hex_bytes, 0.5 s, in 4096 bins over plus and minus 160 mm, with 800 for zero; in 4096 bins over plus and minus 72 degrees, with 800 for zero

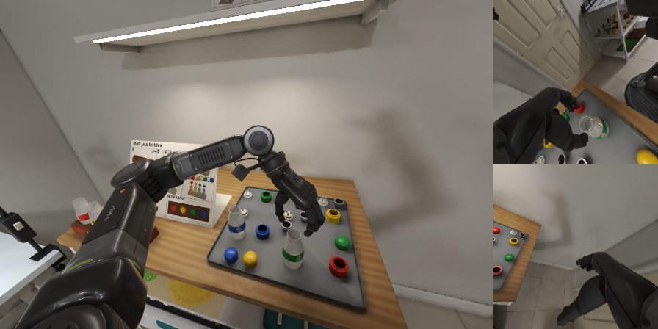R 373 102 112, 0 100 0, 64 0 77, 96, tips 15 -12 123, 21 106 124, 4 106 125, -13 107 122, -28 104 102. L 93 348 311, 0 100 0, -82 0 58, 52, tips 15 -13 124, 24 -80 126, 6 -80 125, -10 -40 66, -22 -39 60. Base. Camera 510, -4 49 87, 100 7 0

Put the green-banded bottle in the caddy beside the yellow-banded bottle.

8008008008008008000008008008008008008008008008008008008008008008007F480E90B7F97F5800758800800800800800800800800800800800800800800800800800800
